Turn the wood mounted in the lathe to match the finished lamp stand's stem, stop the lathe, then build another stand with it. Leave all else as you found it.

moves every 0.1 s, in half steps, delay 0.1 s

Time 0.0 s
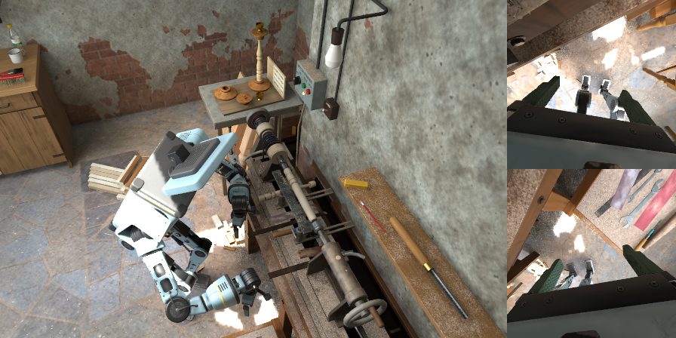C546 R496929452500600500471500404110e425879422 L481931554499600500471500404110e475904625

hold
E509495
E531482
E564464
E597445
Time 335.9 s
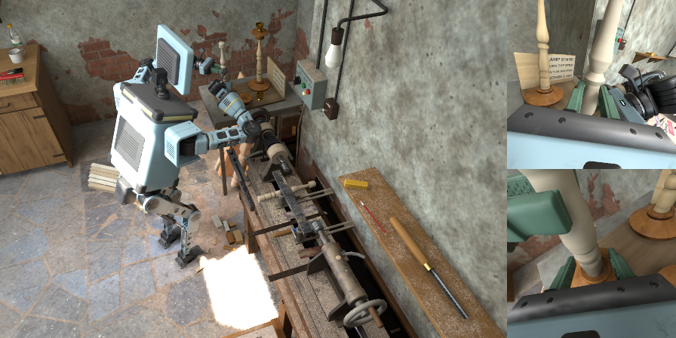C546 R459834739514550585599500484060e496836636 L461808734593504462462500407027e341829780

R499496494
R497492486
R496486473e508484484
R494480465 L500496500
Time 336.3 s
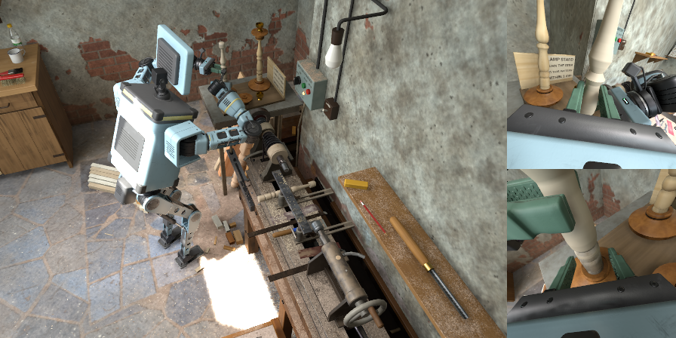C546 R459832736514550585599500484060e497834634 L461807734593504462462499407027e341829780

R494476462 L500492500
R493476460 L500492500
R493474460 L500492500
R493478464 L500492500
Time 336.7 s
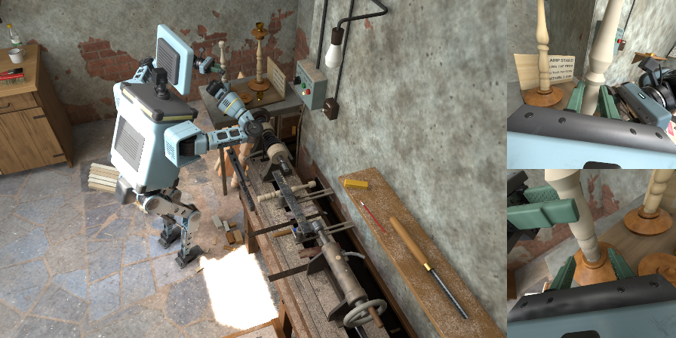C546 R457825726514550586599500483060e499831630 L461806733593504462462499407027e341828780

R494484472
R497490483 L500496500
R498494492
hold
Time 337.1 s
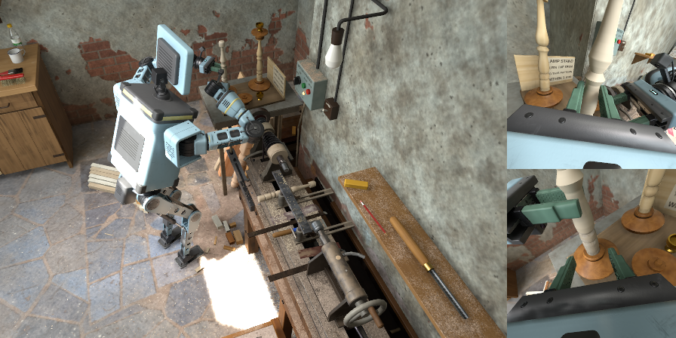C546 R456823723514550585599500484060e500829628 L461805734593504462462499407027e342828780

hold
hold
R509502494498502499540 L500502500
R520504484496506499540 L500506500
R539504471491512503540 L498510499
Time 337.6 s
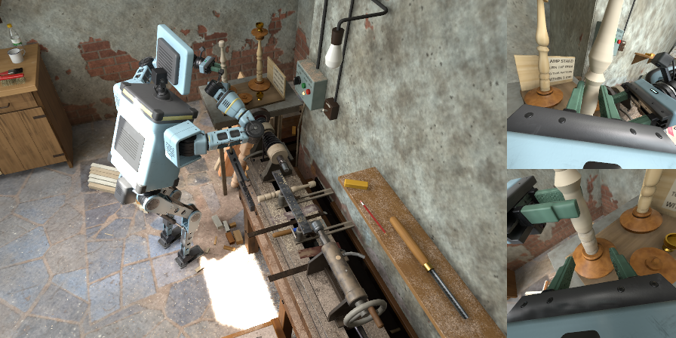C546 R458824721516551584598500482078e501829627 L461806734593504462462499407027e341828780

R554508459489518505531 L498510499500500500533
R564508451487522506500
R569510447484524506500e510484452
R568510449485522504500
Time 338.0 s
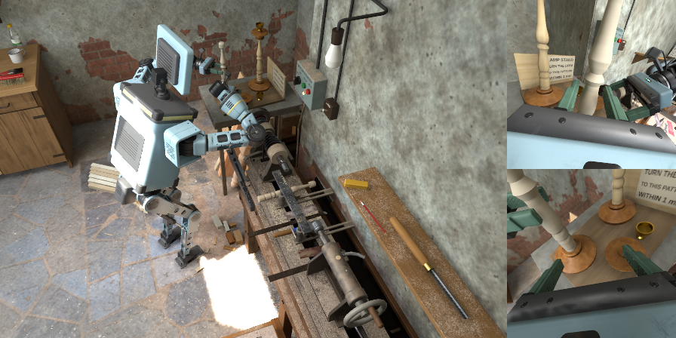C546 R472825711526560576594501467109e503827617 L460807733593504462462500407059e341829780

R560510453485520504500 L499502502
R542506466488516504500 L491502506
R525502481494510501500 L479500510
R511500491497504501500 L461500515
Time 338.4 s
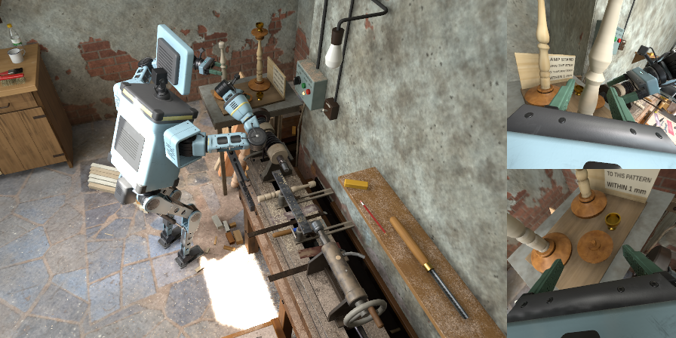C546 R482827703533566567590500456109e504825611 L458807735593504462462499407060e338829780

R504500498 L449498519
L444498523
L447500522
L460500517
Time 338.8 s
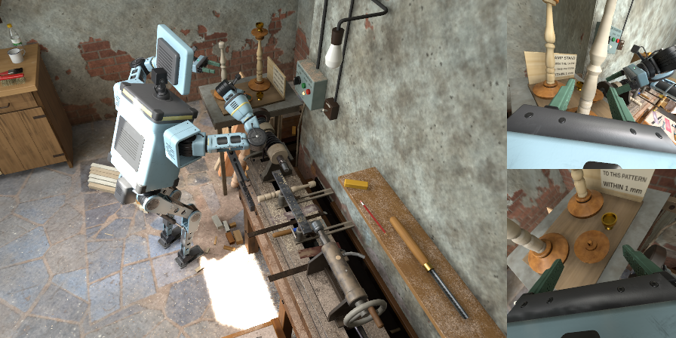C546 R482827703533567567590500456109e504825610 L447807739593504462462499407060e326830779

L473498511
L484488506
L491476503
L491454503e499478502
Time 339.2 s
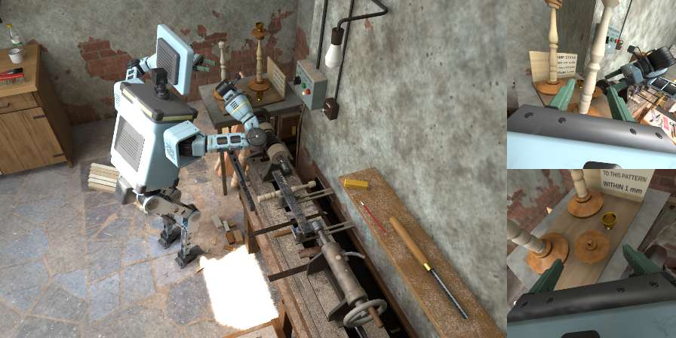C546 R482827703533567567590500456109e504825610 L442804741593504462462499407060e321829779

L488436504500498500500
L484422506
L481412507500498500500
L478412507500496500500
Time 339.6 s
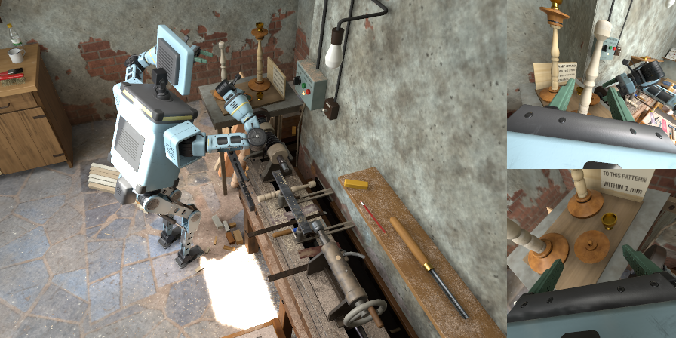C546 R482827703533567567590500456109e504825611 L439788742593504463463500407060e322823779

L478410507e507464500
L481410507499498497500e508458498
L481412507499498497500e511458498
L481420507500496500500e519468501
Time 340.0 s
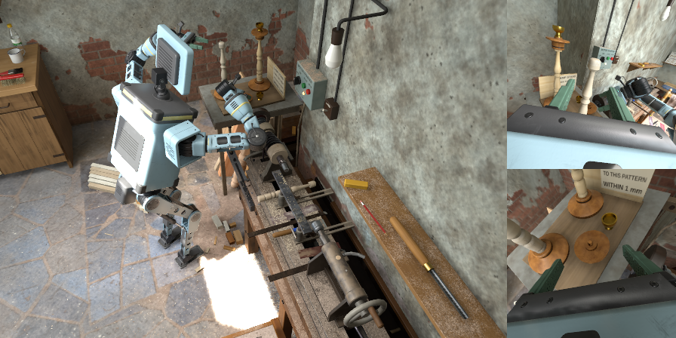C546 R482827703533567567590500456109e504825610 L435769744594503465465500406060e324814779

L485430504e521470497
L489448505e511476498
L493468503
L496484502
